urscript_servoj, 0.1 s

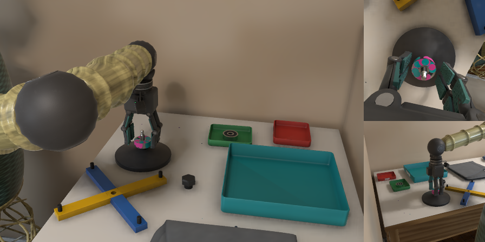R joints 126 49 67 129 112 80 8, 544 -143 61, -1 0 -100, -91 42 1, 62. Torso joints 429. Base. Camera 442 -1164 614, 18 88 -44, 98 -20 1
servoj([2.1940, 0.8489, 1.1769, 2.2441, 1.9508, 1.4030, 0.1449])
rq_move(113)
set_torso([0.429])
set_base([0.000, 0.000, 0.0000])

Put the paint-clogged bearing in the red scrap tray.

servoj([2.1895, 0.8494, 1.1725, 2.2467, 1.9430, 1.3971, 0.1468])
set_base([0.000, 0.000, 0.0004])
